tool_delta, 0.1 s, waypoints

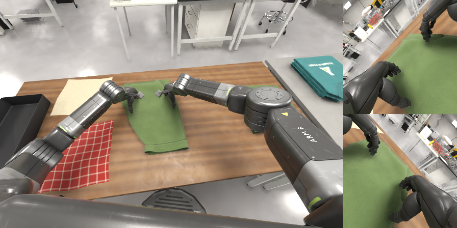R -6 611 527, 0 100 0, -40 0 92, 82, tips 15 -2 124, 21 95 126, 4 95 125, -12 96 122, -27 95 107. L -198 610 498, 0 100 0, -12 0 -99, 82, tips 14 2 125, 21 -95 126, 4 -95 125, -13 -96 122, -28 -96 107. Base. Head 6 54. Camera 650, 0 82 58, 100 0 0

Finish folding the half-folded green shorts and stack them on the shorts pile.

R503500512500500499499t500500500i500500500m500500500r500500500l500501500 L501500512500500501499t500500500i500500500m500500500r500500500l500500500 B500500500
